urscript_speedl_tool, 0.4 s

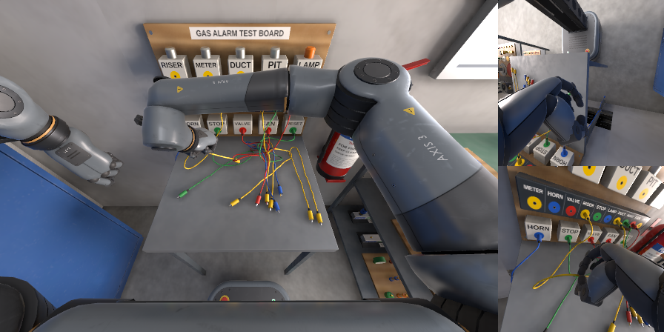R -159 385 379, -23 96 14, 57 2 82, 0, tips 19 42 107, 25 56 108, 6 45 64, -14 43 56. L -372 327 280, -30 72 62, -63 -64 44, 6, tips 17 -30 107, 25 -63 109, 6 -44 75, -13 -40 67. Base. Head 0 50. Camera 1282, 0 76 65, 100 0 0

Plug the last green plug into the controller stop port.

speedl(in_tool([-0.038, 0.042, -0.146, -0.04, 0.02, 0.13]), a=5) # right
rq_move(255) # right
set_thumb([0.000, 0.000, 0.000]) # right
set_index([0.000, 0.000, 0.000]) # right
set_middle([0.000, 0.000, 0.000]) # right
set_ring([0.000, 0.000, 0.000]) # right
speedl(in_tool([0.000, 0.000, 0.000, 0.00, 0.00, 0.00]), a=5) # left
rq_move(237) # left
set_thumb([0.000, 0.000, 0.000]) # left
set_index([0.000, 0.000, 0.000]) # left
set_middle([0.000, 0.000, 0.000]) # left
set_ring([0.000, 0.000, 0.000]) # left
set_base([0.000, 0.000, 0.000])
set_head([0.00, 0.00])
